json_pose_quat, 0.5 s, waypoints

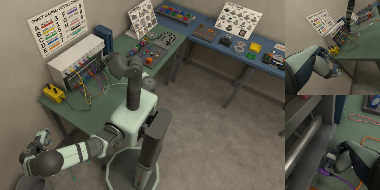R 654 -428 890, 60 29 -74, -14 -88 -46, 11, tips 14 22 91, 14 57 91, 6 36 59, -8 34 54. L 394 301 1102, 5 -41 -91, -67 66 -34, 14, tips 14 -21 90, 14 -58 91, 6 -37 62, -8 -34 55. Base. Camera -202 491 2106, 24 -57 -79, -87 -49 8
{"right": {"position": [0.654, -0.428, 0.890], "rotation": [0.202, -0.923, 0.138, -0.296], "gripper": 0.011, "thumb": [0.014, 0.022, 0.091], "index": [0.014, 0.057, 0.091], "middle": [0.006, 0.036, 0.059], "ring": [-0.008, 0.034, 0.054]}, "left": {"position": [0.394, 0.301, 1.102], "rotation": [0.055, 0.354, -0.911, 0.206], "gripper": 0.014, "thumb": [0.014, -0.021, 0.090], "index": [0.014, -0.058, 0.091], "middle": [0.006, -0.037, 0.062], "ring": [-0.008, -0.034, 0.055]}, "base": [0.000, 0.000, 0.000]}

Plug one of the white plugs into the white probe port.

{"right": {"position": [0.646, -0.426, 0.889], "rotation": [0.206, -0.923, 0.124, -0.299], "gripper": 0.014, "thumb": [0.015, 0.020, 0.091], "index": [0.014, 0.058, 0.091], "middle": [0.005, 0.037, 0.064], "ring": [-0.008, 0.034, 0.056]}, "left": {"gripper": 0.013, "middle": [0.006, -0.036, 0.062], "ring": [-0.009, -0.034, 0.056]}}
